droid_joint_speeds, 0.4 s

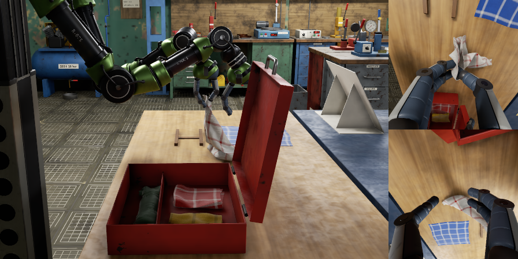R joints -14 27 90 -13 -80 -162, 665 -100 212, 0 0 -100, -99 11 0, 55, tips 0 -37 145, 12 35 146, -12 35 147. L joints -20 13 111 -14 -85 -162, 556 78 200, 0 0 -100, 100 3 0, 0, tips 0 6 146, 12 -3 147, -12 -4 148. Torso joints 733. Base. Camera 519 -1531 545, 0 96 -27, 100 0 0

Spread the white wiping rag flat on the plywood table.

[0.00, 0.00, 0.00, 0.00, 0.00, 0.00, 0.57, 0.000, 0.000, 0.000, 0.000, 0.000, 0.000, 0.000, 0.000, 0.000, -0.10, -0.30, 0.05, -0.07, 0.23, 0.16, 1.00, 0.000, 0.000, 0.000, 0.000, 0.000, 0.000, 0.000, 0.000, 0.000, 0.000, 0.000, 0.000, 0.000]
